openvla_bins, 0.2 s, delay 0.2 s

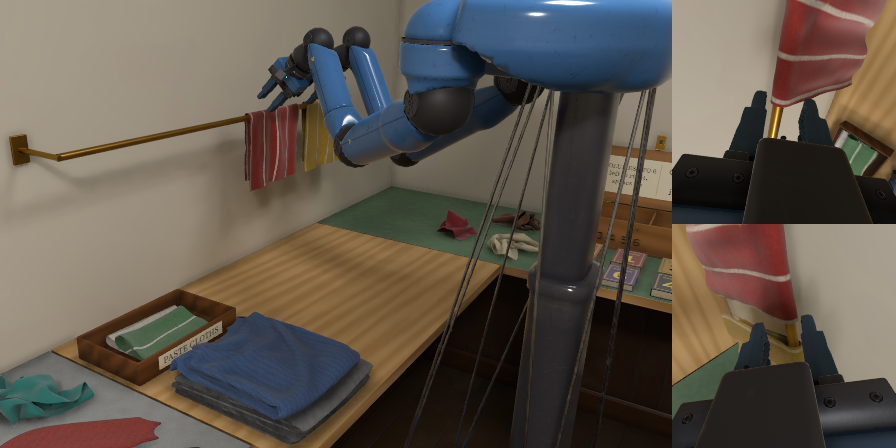R -84 -373 1824, -62 52 59, -57 -81 11, 34. L -181 -326 1681, -62 52 59, 57 81 -11, 34. Base. Camera 769, 2 -94 -33

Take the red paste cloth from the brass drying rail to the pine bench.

117 136 138 128 128 128 91 117 137 138 127 128 128 93 128 128 128
